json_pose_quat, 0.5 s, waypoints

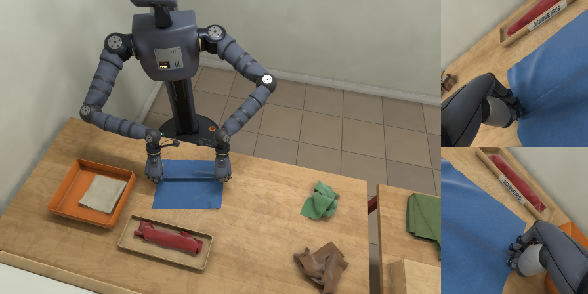R 591 -94 37, 0 0 -100, 99 -15 0, 0, tips 15 36 124, 21 50 126, 3 51 125, -12 47 121, -28 49 109. L 625 176 37, 0 0 -100, -99 14 0, 0, tips 14 -38 124, 21 -49 125, 4 -49 126, -12 -47 121, -28 -49 109. Base. Camera 1196 131 1219, -53 5 -85, 11 99 -1
{"right": {"position": [0.591, -0.094, 0.037], "rotation": [0.001, -0.757, -0.653, 0.000], "gripper": 0.000, "thumb": [0.015, 0.036, 0.124], "index": [0.021, 0.050, 0.126], "middle": [0.003, 0.051, 0.125], "ring": [-0.012, 0.047, 0.121], "little": [-0.028, 0.049, 0.109]}, "left": {"position": [0.625, 0.176, 0.037], "rotation": [0.001, -0.655, 0.756, 0.000], "gripper": 0.000, "thumb": [0.014, -0.038, 0.124], "index": [0.021, -0.049, 0.125], "middle": [0.004, -0.049, 0.126], "ring": [-0.012, -0.047, 0.121], "little": [-0.028, -0.049, 0.109]}, "base": [0.000, 0.000, 0.000]}

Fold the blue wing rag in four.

{"right": {"position": [0.591, -0.095, 0.046], "rotation": [0.001, -0.757, -0.653, 0.001], "thumb": [0.017, 0.050, 0.119], "index": [0.020, 0.041, 0.122], "middle": [0.004, 0.047, 0.123]}, "left": {"position": [0.625, 0.176, 0.045], "rotation": [0.000, -0.655, 0.756, 0.000], "thumb": [0.017, -0.053, 0.119], "index": [0.020, -0.042, 0.122], "middle": [0.004, -0.045, 0.123]}}
